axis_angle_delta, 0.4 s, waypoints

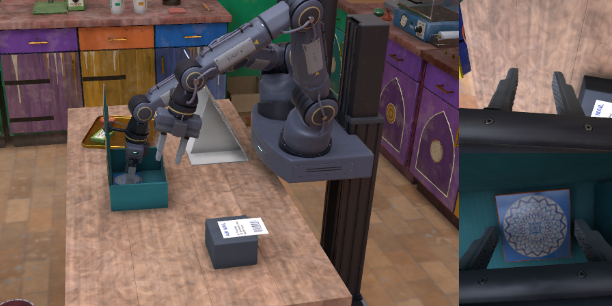R 593 81 27, 21 -1 -98, -3 -100 0, 91. L 498 360 220, 26 0 -97, -97 -1 -26, 40. Base. Camera 634 1784 923, -18 -88 -44, -98 19 2

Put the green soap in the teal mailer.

right position: -2.3 -1.6 8.0; rotation: 0.52 -0.79 0.33 0.1; gripper: 9.8
left position: -0.1 0.0 0.0; rotation: -0.49 0.79 -0.36 0.3
base: 0.0 0.0 0.0
